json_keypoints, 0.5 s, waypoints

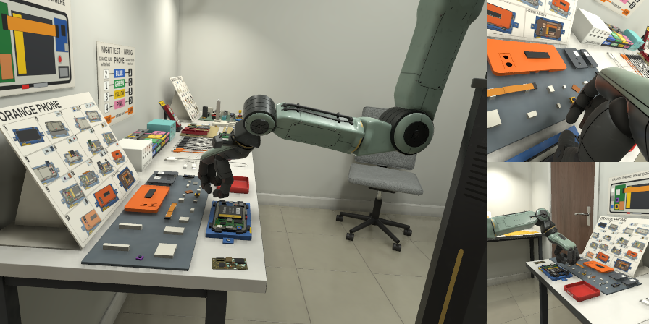R 356 397 45, 0 2 -100, 99 12 1, 4, tips 23 40 128, 24 73 130, 8 52 89, -13 48 80. Base. Camera -387 771 376, 82 -50 -27, -50 -86 8
{"arm": {"points": [355.0, 393.9, 165.3, 343.7, 395.1, 45.3, 367.3, 397.9, 45.4], "thumb": [22.5, 39.7, 128.5], "index": [24.3, 73.0, 130.4], "middle": [8.1, 52.2, 89.4], "ring": [-13.5, 48.1, 79.7]}, "base": [0.0, 0.0, 0.000]}

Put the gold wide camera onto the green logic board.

{"arm": {"points": [425.2, 397.6, 166.2, 415.5, 390.6, 46.2, 433.6, 405.7, 46.1], "thumb": [22.6, 39.8, 128.5], "index": [24.3, 73.0, 130.3], "middle": [8.1, 52.0, 89.2], "ring": [-13.5, 48.1, 79.8]}}
